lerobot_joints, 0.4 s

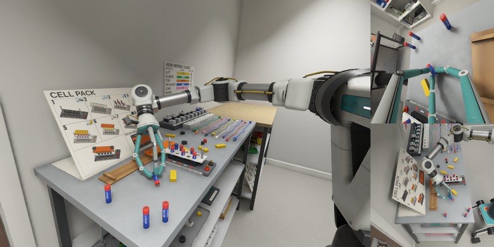R joints 95 32 -102 72 -46 85 -103, 527 -9 29, -48 47 -74, 53 -52 -67, 15, tips 0 -13 200, 12 8 200, -12 7 200. Torso joints 258. Base. Camera 278 393 325, 35 -90 -27, -93 -37 5
{"j1.pos": 95.3, "j2.pos": 32.4, "j3.pos": -101.6, "j4.pos": 72.1, "j5.pos": -45.7, "j6.pos": 85.0, "j7.pos": -102.9, "grip.pos": 8, "thumb_x.pos": 0.0, "thumb_y.pos": -12.7, "thumb_z.pos": 199.7, "index_x.pos": 12.3, "index_y.pos": 7.6, "index_z.pos": 199.8, "middle_x.pos": -12.0, "middle_y.pos": 6.9, "middle_z.pos": 199.9, "t1.pos": 258.3, "forward.pos": 0.0, "left.pos": 0.0, "turn_left.pos": 0.0}

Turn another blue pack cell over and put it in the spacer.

{"j1.pos": 113.4, "j2.pos": 27.5, "j3.pos": -108.6, "j4.pos": 91.2, "j5.pos": -67.0, "j6.pos": 77.0, "j7.pos": -77.7, "grip.pos": 0, "thumb_x.pos": 0.0, "thumb_y.pos": -12.9, "thumb_z.pos": 199.8, "index_x.pos": 9.4, "index_y.pos": 6.6, "index_z.pos": 198.9, "middle_x.pos": -9.0, "middle_y.pos": 5.9, "middle_z.pos": 198.9, "t1.pos": 257.7, "forward.pos": -0.1, "left.pos": 0.2, "turn_left.pos": 0.0}
